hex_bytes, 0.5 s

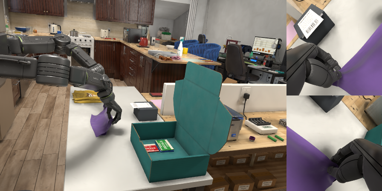R -114 457 956, -20 98 -6, 92 21 33, 0, tips 14 39 102, 18 49 106, 3 47 104, -10 43 102, -23 45 92. L -168 457 1141, -20 98 -6, -96 -20 -17, 0, tips 15 -38 102, 19 -49 106, 4 -46 104, -11 -42 102, -23 -44 92. Base. Camera 1302, 3 31 95, 100 -9 0

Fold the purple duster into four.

7E6A158F99FB8197FDFFF8008008008008008008008008008008008008008008007C25FD8FA6058297FAFFF800800800800800800800800800800800800800800800800800800
